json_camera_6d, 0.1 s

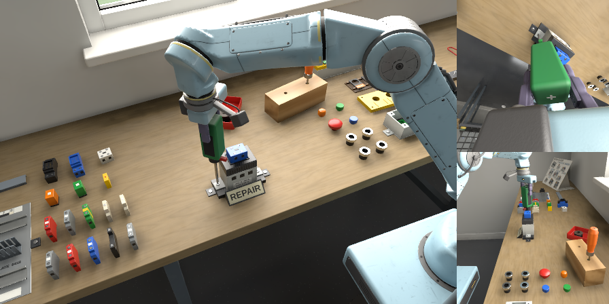R -46 -36 760, 8 70 71, 39 -68 62, 41. Base. Camera 727, -6 -70 -71
{"arm": {"position": [-0.046, -0.036, 0.760], "rotation": [-0.917, -0.231, 0.326, 0.392, -0.677, 0.623], "gripper": 0.041}, "base": [0.000, 0.000, 0.000]}

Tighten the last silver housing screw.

{"arm": {"position": [-0.046, -0.037, 0.759], "rotation": [-0.916, -0.231, 0.327, 0.393, -0.680, 0.620], "gripper": 0.032}, "base": [0.000, 0.000, 0.000]}
